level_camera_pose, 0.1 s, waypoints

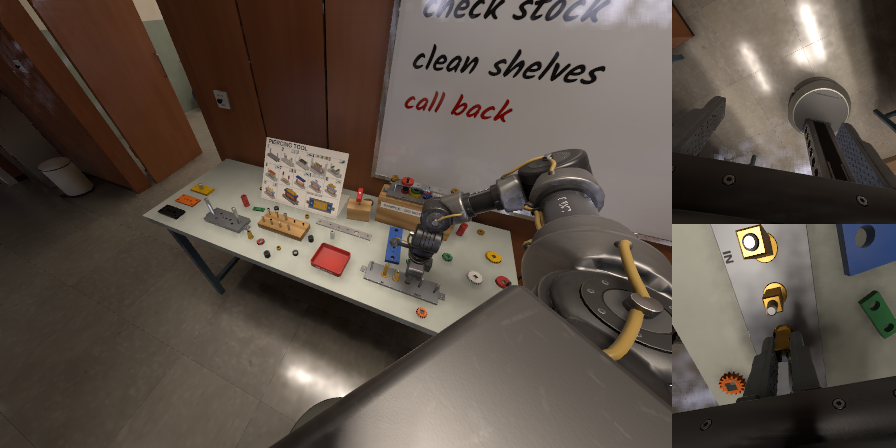R 258 694 413, 0 100 0, 38 0 93, 13. L -574 276 86, 0 100 0, 88 0 47, 110. Base. Head -28 46. Camera 746, 0 72 70, 100 0 0
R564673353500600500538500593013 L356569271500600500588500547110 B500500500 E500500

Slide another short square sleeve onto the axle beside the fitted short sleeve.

R564676353500600500539500592006 E503501
